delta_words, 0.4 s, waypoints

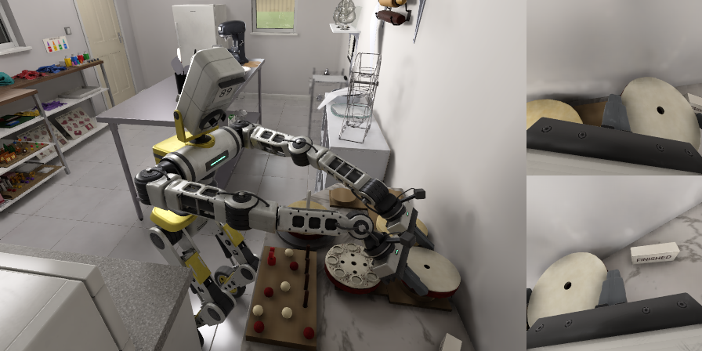R 371 586 428, 69 58 -44, -53 -1 -85, 0. L 456 587 567, 70 58 -42, -52 0 -86, 0. Base. Camera 676, 0 53 85, 100 0 0

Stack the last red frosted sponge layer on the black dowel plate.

R left 27 up 25 away 22 tipright 1 open 1 L left 30 up 25 away 13 cw 1 open 1 B500500500
